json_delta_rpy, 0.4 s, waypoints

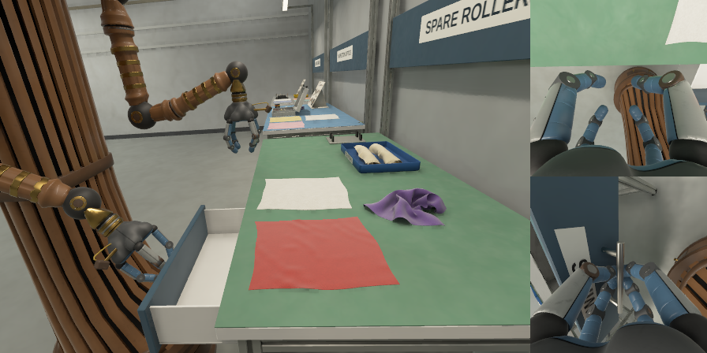R 325 -247 705, 65 1 -76, -55 70 -46, 2, tips 0 -9 176, 12 2 177, 1 13 177, -9 2 177. L 488 237 924, 0 0 -100, 70 -71 0, 70, tips 0 45 179, 44 0 179, 0 -45 179, -44 0 179. Base. Camera 661 -839 1186, -8 94 -34, 100 6 -7

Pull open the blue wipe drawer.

{"right": {"position": {"x": -9.3, "y": -0.4, "z": 3.4}, "rotation": {"roll": 0.0, "pitch": 0.2, "yaw": 0.1}, "grip": 0.00, "thumb": {"thumb_x": 0.0, "thumb_y": 15.5, "thumb_z": -10.2}, "index": {"index_x": -24.1, "index_y": -2.3, "index_z": -17.0}, "middle": {"middle_x": -1.2, "middle_y": -24.2, "middle_z": -16.1}, "ring": {"ring_x": 23.8, "ring_y": -2.3, "ring_z": -16.8}}, "left": {"position": {"x": 0.0, "y": 0.2, "z": -0.1}, "thumb": {"thumb_x": 0.0, "thumb_y": -0.1, "thumb_z": 0.0}, "index": {"index_x": -0.3, "index_y": 0.0, "index_z": -0.1}, "middle": {"middle_x": 0.0, "middle_y": 0.7, "middle_z": -0.1}, "ring": {"ring_x": 0.6, "ring_y": 0.0, "ring_z": -0.1}}}
